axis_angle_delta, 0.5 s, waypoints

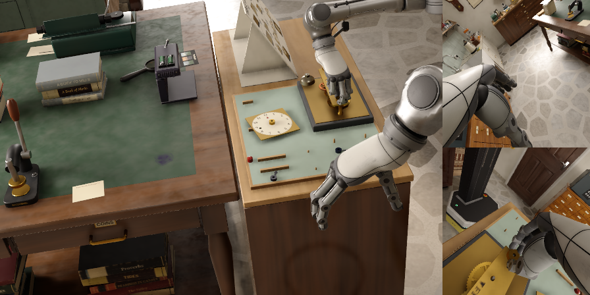R 479 -576 98, 0 0 -100, -20 98 0, 17, tips 16 34 134, 25 68 135, 7 67 135, -11 44 64. L 634 237 434, 0 0 -100, -100 0 0, 104, tips 9 10 133, 25 -112 135, 6 -113 135, -11 -113 131. Base. Camera 829 1005 1172, 1 -80 -60, -99 9 -13

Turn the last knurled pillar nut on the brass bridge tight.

right position: -0.1 -0.1 -0.1; rotation: -0.01 0.00 -1.00 52.4; gripper: 0.2; thumb: 0.0 1.1 -0.3; index: -0.1 -0.5 -0.1; middle: -0.1 -0.6 -0.2; ring: 0.0 0.3 -0.3
left position: -0.1 -0.1 0.1
base: 0.0 0.0 0.0
